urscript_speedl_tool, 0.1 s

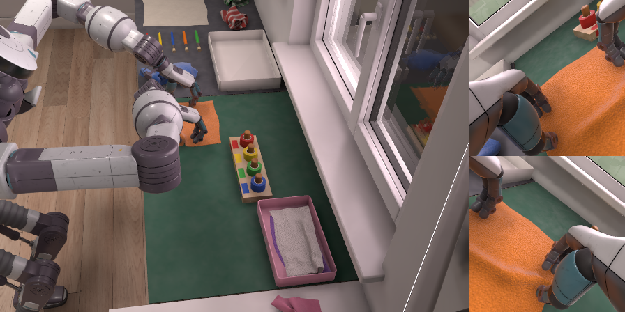R -116 1267 1415, 0 100 0, 96 0 27, 32, tips 22 32 153, 30 83 154, 6 86 154. L -142 1266 1613, 2 100 0, -100 2 -7, 40, tips 21 -28 153, 30 -88 154, 6 -88 154. Base. Camera 1287, 3 69 72, 100 -4 0

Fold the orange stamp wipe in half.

speedl(in_tool([0.000, -0.001, -0.011, 0.03, 0.00, 0.00]), a=5) # right
rq_move(183) # right
set_thumb([0.000, 0.000, 0.000]) # right
set_index([0.000, 0.000, 0.000]) # right
set_middle([0.000, 0.000, 0.000]) # right
speedl(in_tool([0.005, 0.001, -0.012, -0.09, 0.02, 0.00]), a=5) # left
rq_move(169) # left
set_thumb([0.000, 0.000, 0.000]) # left
set_index([0.000, 0.000, 0.000]) # left
set_middle([0.000, 0.000, 0.000]) # left
set_base([0.000, 0.000, 0.00])
